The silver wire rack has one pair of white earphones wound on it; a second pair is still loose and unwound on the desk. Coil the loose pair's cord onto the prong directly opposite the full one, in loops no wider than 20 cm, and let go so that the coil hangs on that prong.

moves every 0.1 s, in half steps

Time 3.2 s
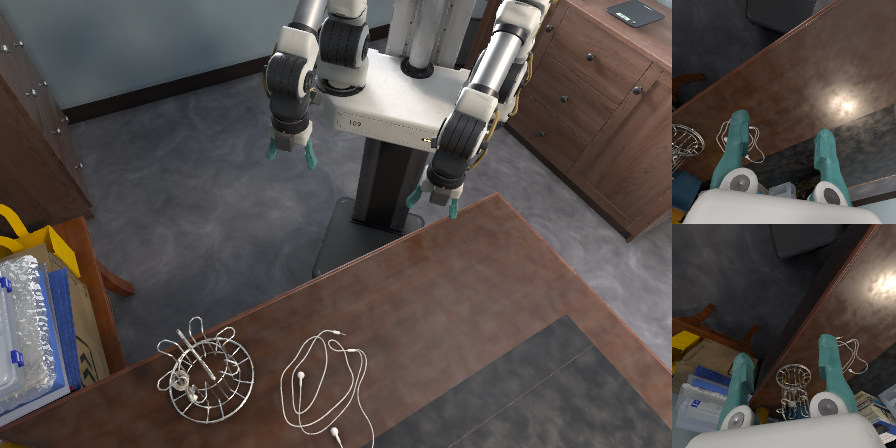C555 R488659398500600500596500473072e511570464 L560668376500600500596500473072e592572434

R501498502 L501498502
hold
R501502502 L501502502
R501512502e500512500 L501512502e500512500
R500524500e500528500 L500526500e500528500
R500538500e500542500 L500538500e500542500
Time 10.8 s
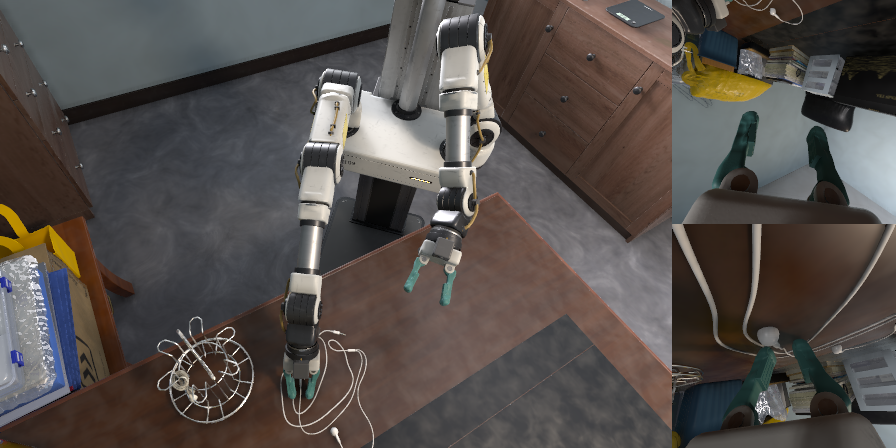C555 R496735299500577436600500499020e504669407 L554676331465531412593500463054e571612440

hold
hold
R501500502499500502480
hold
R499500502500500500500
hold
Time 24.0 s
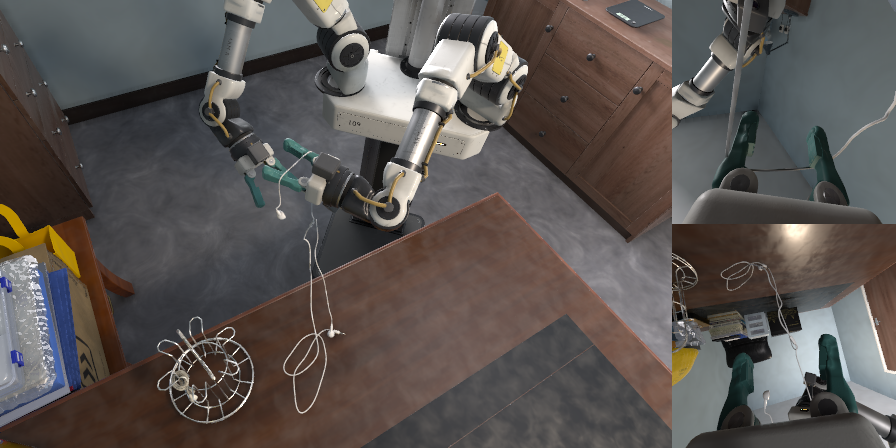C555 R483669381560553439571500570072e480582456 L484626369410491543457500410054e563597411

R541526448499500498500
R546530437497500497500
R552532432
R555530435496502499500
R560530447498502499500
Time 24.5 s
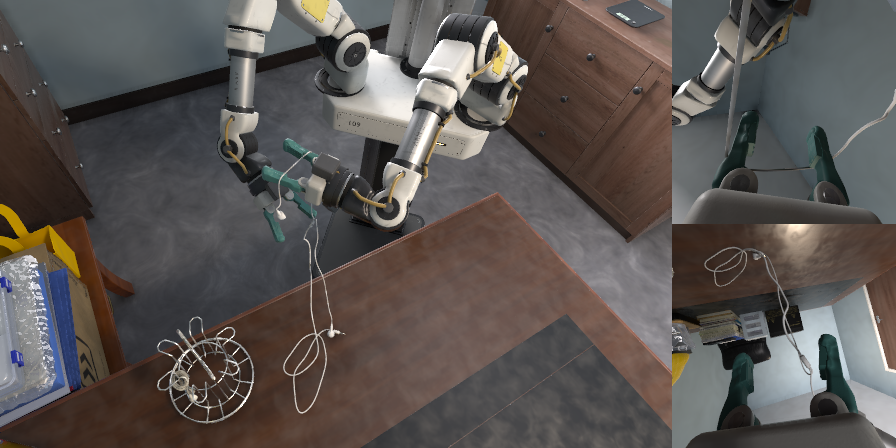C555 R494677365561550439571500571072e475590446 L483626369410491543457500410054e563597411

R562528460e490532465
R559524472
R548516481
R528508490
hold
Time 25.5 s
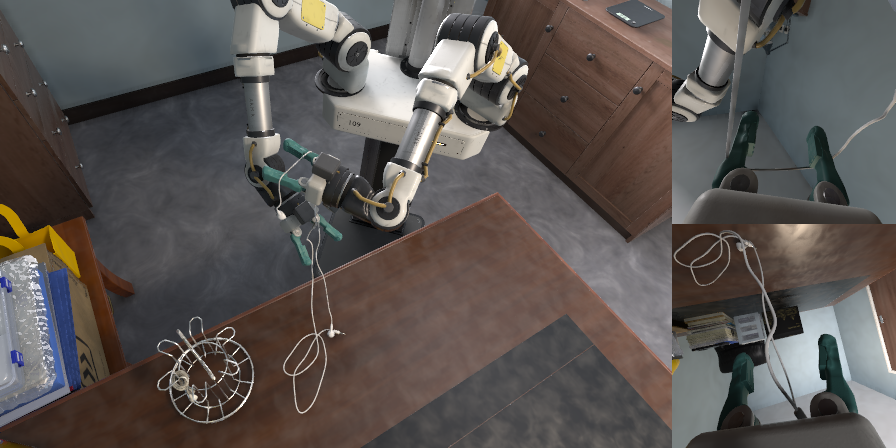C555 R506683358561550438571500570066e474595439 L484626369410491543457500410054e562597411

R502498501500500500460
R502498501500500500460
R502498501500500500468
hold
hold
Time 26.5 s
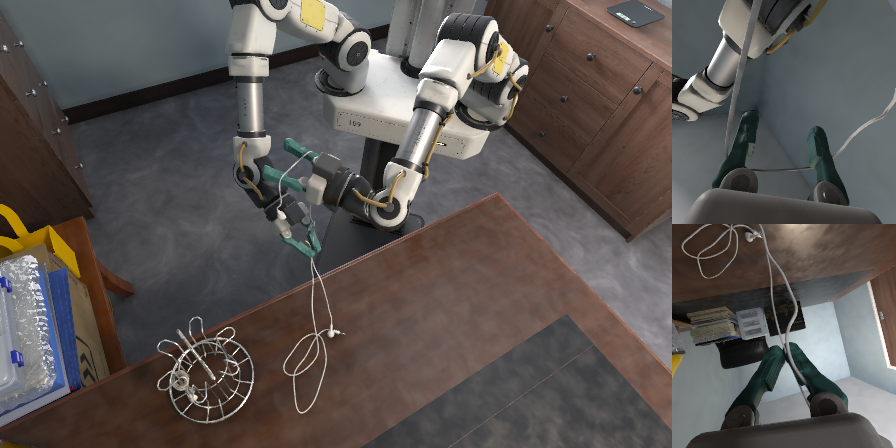C555 R499679354562547437571500570000e473597439 L484626369410491543457500410054e563597411

R418452448490500491500 L503498503
R438440442493500494500 L507498511
R460426433 L513498521
R477416432 L515496526
R480410435e515508477 L515496526
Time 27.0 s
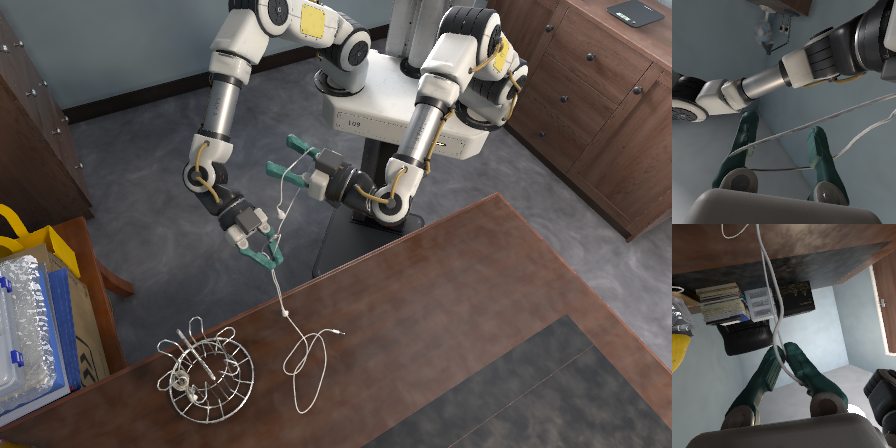C555 R484663338564541436571500571000e475600434 L485626372410491542457500410054e563594413

R480408442e513512479 L514498523
R478404447 L510498522
R482400455498502499500 L509496517
R486394462 L509498513
R492392477501500502500 L506498508
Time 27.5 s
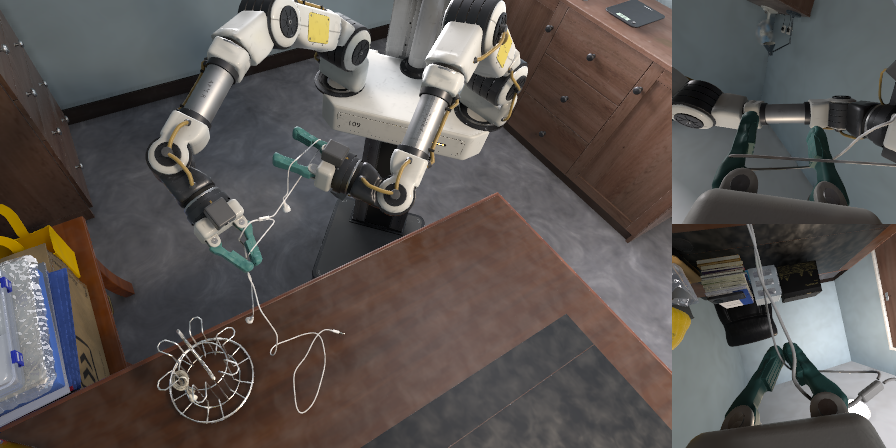C555 R478638325564541435571500570000e479602429 L487626376410491543457500410054e565591416

R497390491505500506500
R502392507509502511500 L505498497
R506396523512502514500 L509498490
R511400541516500517500 L517498478
R514406557520500518500 L523498465
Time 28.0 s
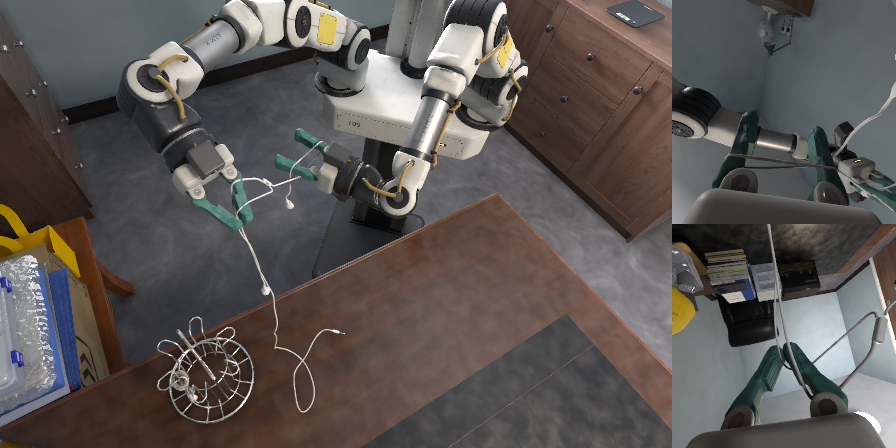C555 R478611327559553439572500570000e485598427 L489626374410491543457500410054e565592415

R520418573521500519500 L529498452
R525434585521498521500e529436550 L531500447
R536456595518498518500e537424572 L526500462
R548476598516498515500e550424584 L520498483
R555496600512498510500 L513496498
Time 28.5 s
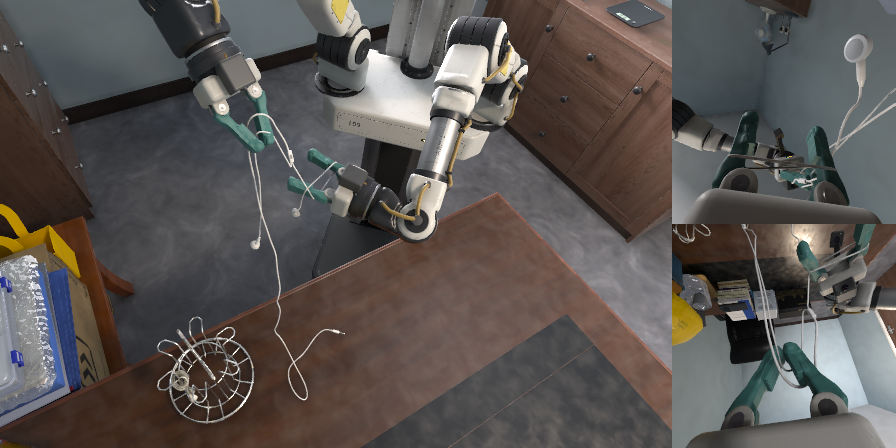C555 R485597348549571449572500570000e495581443 L494626364410491543457500410054e566596409

R558512597507498506500
R555532594 L502500501
R549548592504498501500
R543564586
R539574579 L499498502
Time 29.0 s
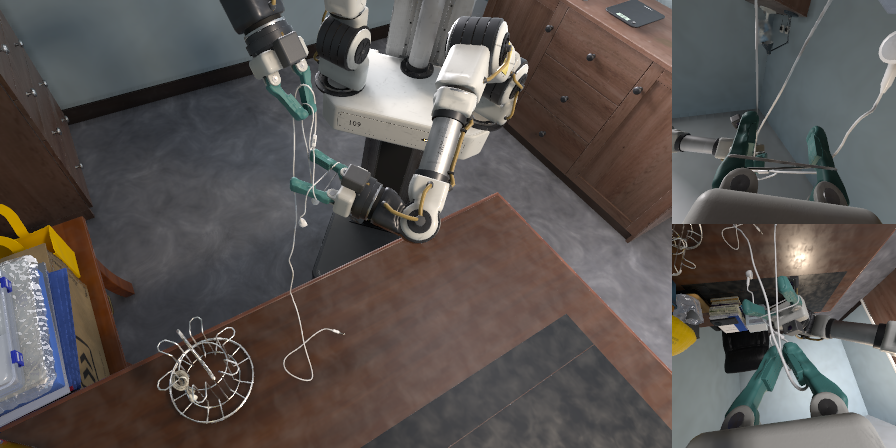C555 R498606371547574451572500570000e510570466 L495626364410491543457500410054e566596408

R532580566 L482498511
R524580553 L463498520
R514574536 L450498527
R511564518502500501522 L448498526
R510540509 L466498517
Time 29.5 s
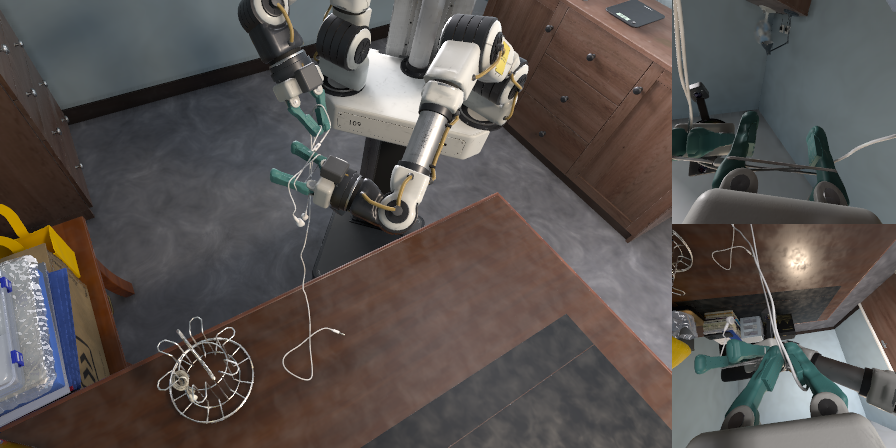C555 R503625382547574452572500570000e516570474 L485626368410491543457500410054e563597410

R507514504 L489498507
hold
hold
hold
R501496502500500500505 L501498502
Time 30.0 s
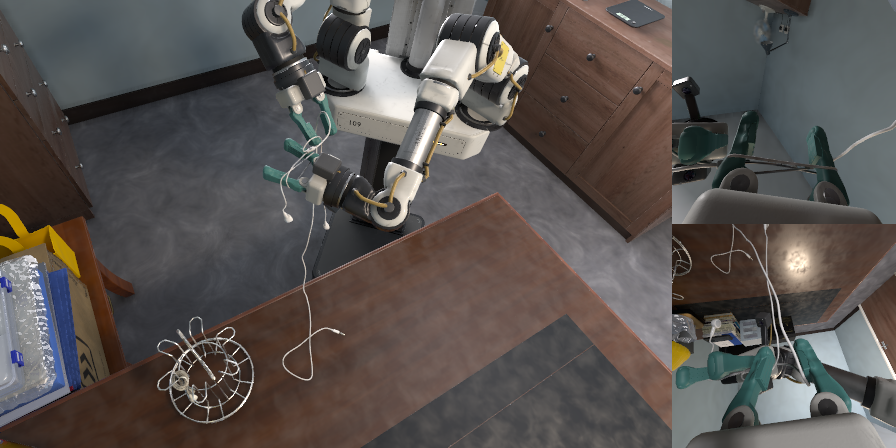C555 R504627382547574452572500570022e516570474 L484626369410491543457500410054e563597411

R499488510
R496480522500500500515
R488482540
R476492551498500499513
R462526543495500496500
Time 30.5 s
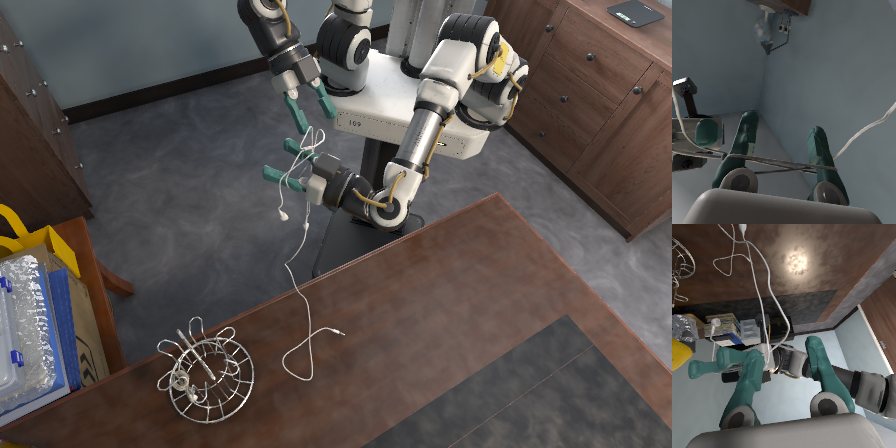C555 R501624389547574452572500570054e519570478 L484626369410491543457500410054e563597411

R453562523492498493508
R449586495489498488500
R452594473486500485507
R455594463482502482500
R458590464482502482503
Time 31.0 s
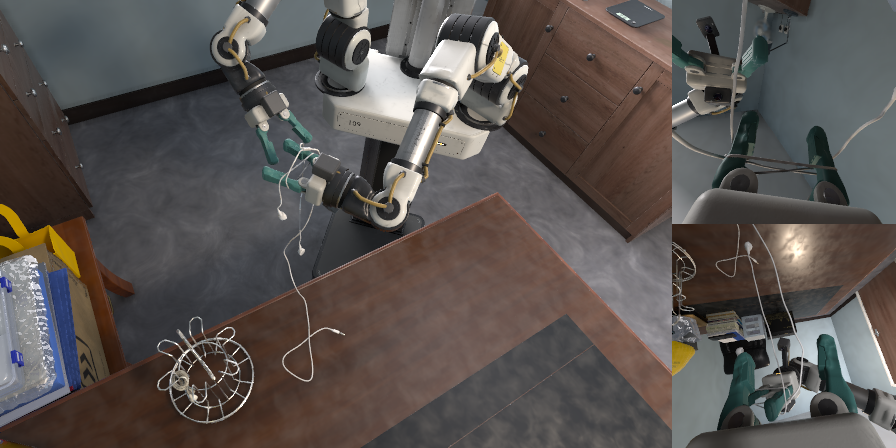C555 R488645387555562445571499570069e506571464 L484626369410491543457500410054e563597411

R466572473485502487500
R477552480488502492500 L503498503
R488526490493502496500
hold
hold
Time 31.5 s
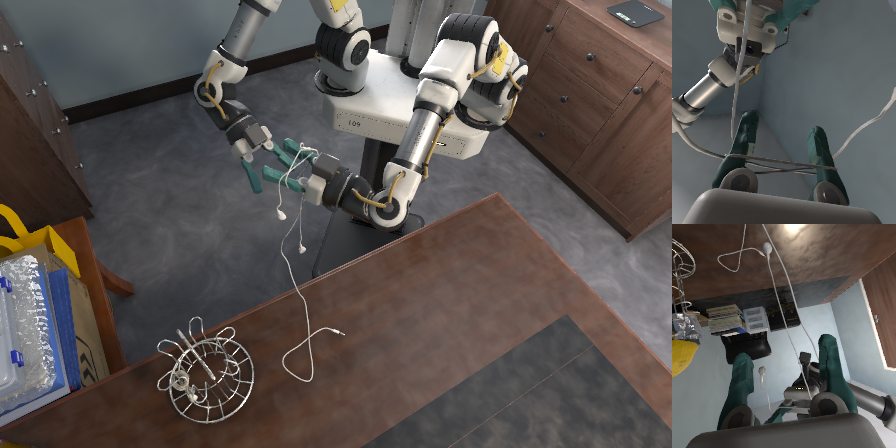C555 R482657382560553439571500570072e494576453 L484626369410491543457500410054e563597411

hold
hold
hold
hold
L504498501
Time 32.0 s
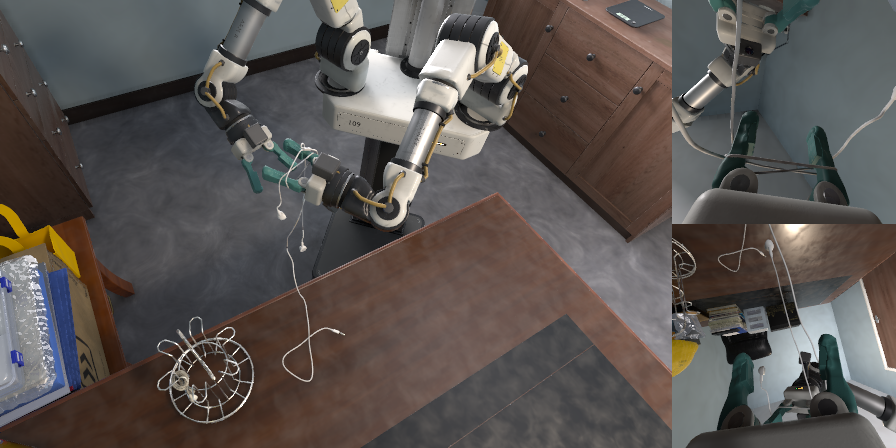C555 R482657382559553439572500570072e494576453 L484626369410491543457500410054e563597411

hold
hold
L504498501
hold
hold
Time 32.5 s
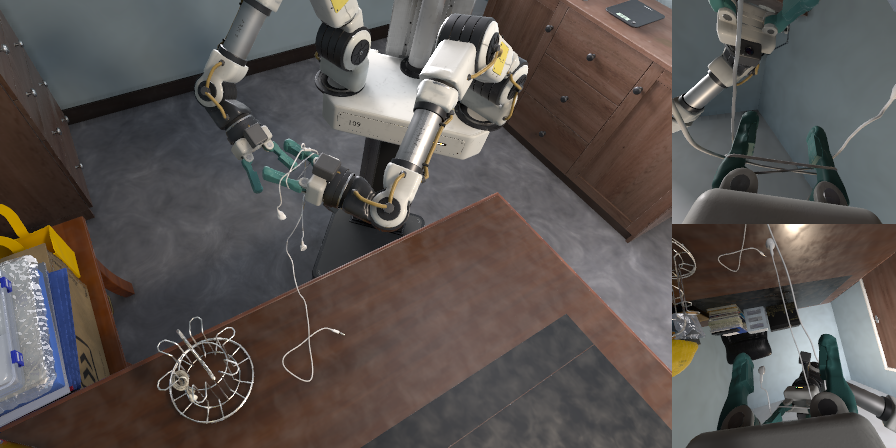C555 R482657382559553439572500570072e494576454 L484626369410491543457500410054e563597411

hold
R516510490498500499500
R532522476
R549534463497500497500
R557540457497500497500
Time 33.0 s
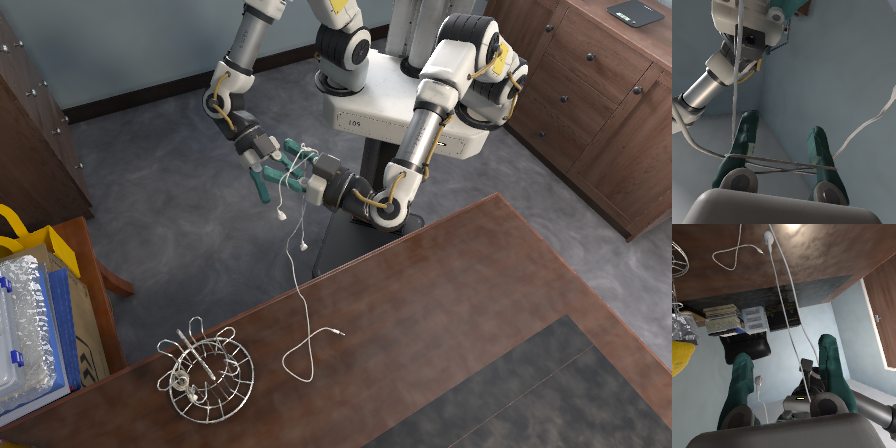C555 R488661378560551439571500570072e493578450 L484626369410491543457500410054e563597411

R564540461
R567532466498500499500
R560524474
R547518483
R528510492
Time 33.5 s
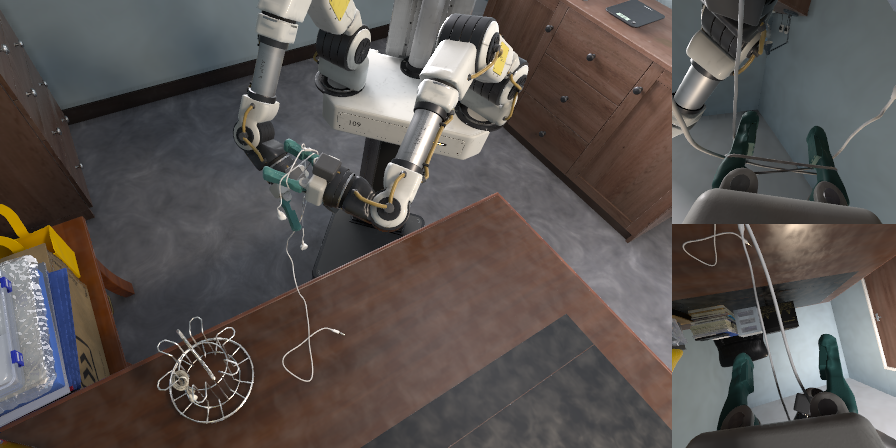C555 R502670369561550438571500570072e493581443 L484626369410491543457500410054e563597411

hold
R504498501
R503496503500500500460
R503498503500500500460
R502498501500500500460
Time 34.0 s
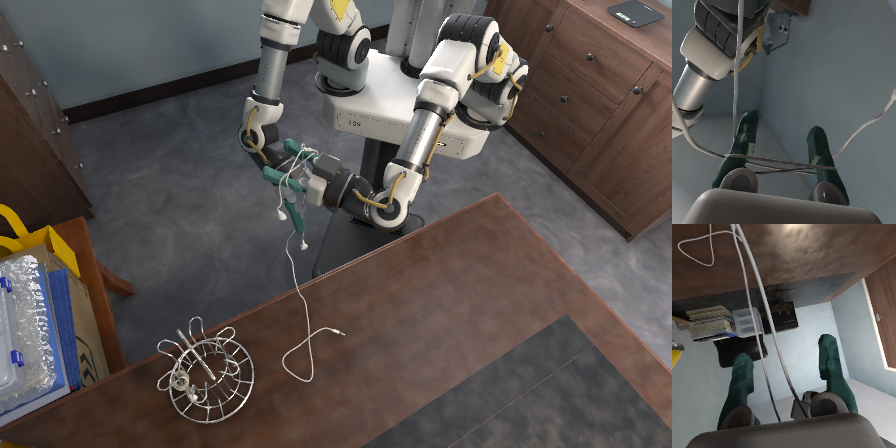C555 R503670369561550438571500570072e493581443 L484626369410491543457500410054e563597411

hold
hold
R501498502500500500460
R501498502500500500465
hold
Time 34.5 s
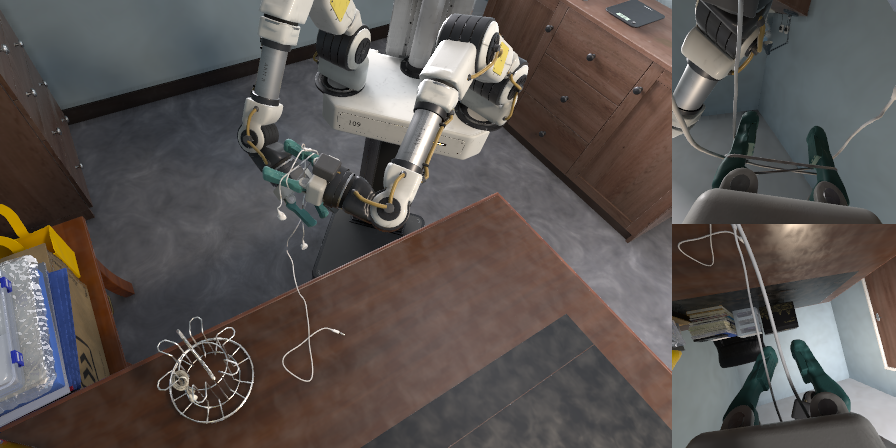C555 R503670369561550438571500570006e493581443 L484626369410491543457500410054e563597411

hold
hold
R497498495
R470496468495500496500e474522484
R442492436490500491500
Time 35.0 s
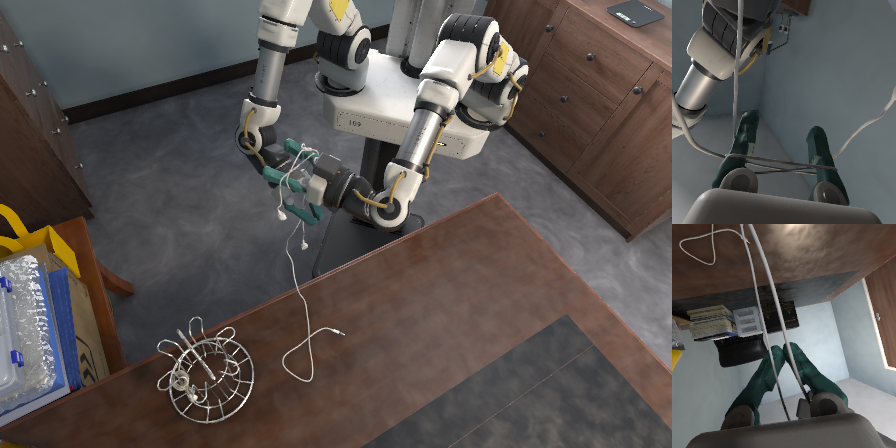C555 R501670366561549438571500570000e491583441 L484626369410491543457500410054e563597411

R432484415490500491500
R441474405492500491500
R454458403493502494500 L505498506
R463444407 L508496509
R471424422 L507496511
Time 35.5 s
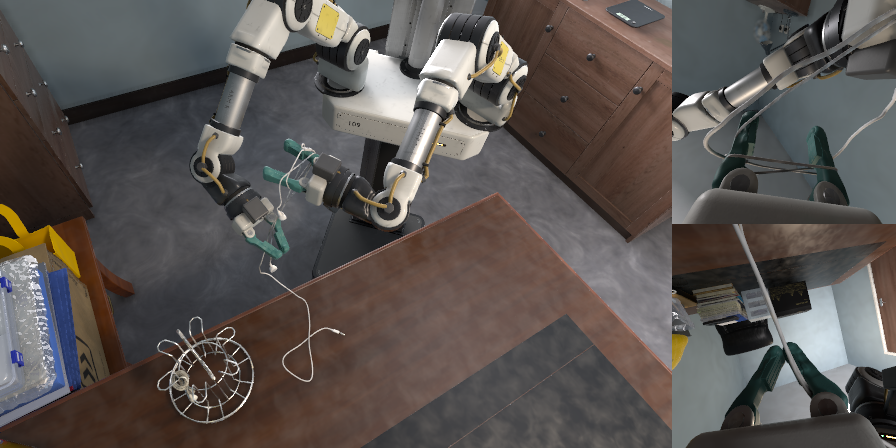C555 R486662342565541435571499570000e485594431 L484626369410491543457501410054e563596411

R477408437 L506496508
R479398446 L506498508
R480392450 L506498508
R485390460 L504498507
R489386474501500502500
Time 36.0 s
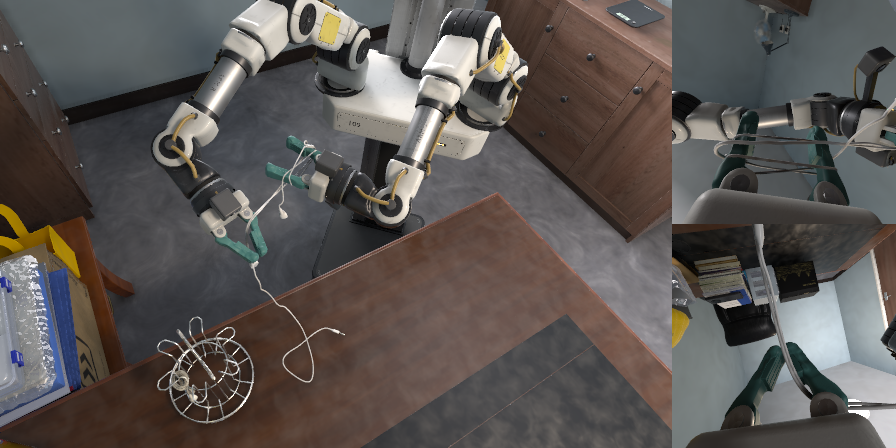C555 R480637328564541435571500570000e486597428 L485626371410491543457500410054e563595412

R497384495508500509500 L506498502
R503386518512500514500 L509498497
R509390540519502520500 L521498487
R512404558522500523500 L534498479
R519418577524500524500 L546498472
